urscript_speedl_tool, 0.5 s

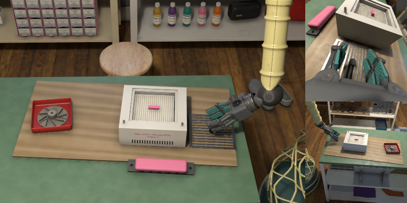R 244 1259 1176, -78 62 3, 4 0 100, 56. Base. Camera 1332, 1 70 71, 100 -2 0

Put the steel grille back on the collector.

speedl(in_tool([-0.039, 0.001, 0.035, 0.00, 0.00, 0.00]), a=5)
rq_move(160)
set_base([0.000, 0.000, 0.000])
